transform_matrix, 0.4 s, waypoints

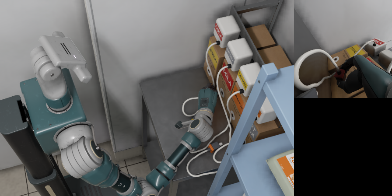R 637 30 65, 66 33 -67, 16 81 56, 22, tips 15 28 124, 23 65 125, 6 65 124, -11 43 56, -22 42 50. Base. Camera 76 -665 1498, 19 47 -86, 93 -37 0
matrix: -0.732 0.162 0.662 0.637 0.479 0.813 0.331 0.030 -0.484 0.560 -0.672 0.065; gripper: 0.022; thumb: 0.015 0.028 0.124; index: 0.023 0.065 0.125; middle: 0.006 0.065 0.124; ring: -0.011 0.043 0.056; little: -0.022 0.042 0.050
base: 0.000 0.000 0.000

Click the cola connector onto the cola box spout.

matrix: -0.706 0.133 0.696 0.644 0.475 0.817 0.326 0.032 -0.525 0.561 -0.640 0.062; gripper: 0.008; thumb: 0.018 0.049 0.117; index: 0.022 0.052 0.121; middle: 0.005 0.056 0.121; ring: -0.011 0.043 0.055; little: -0.022 0.042 0.051
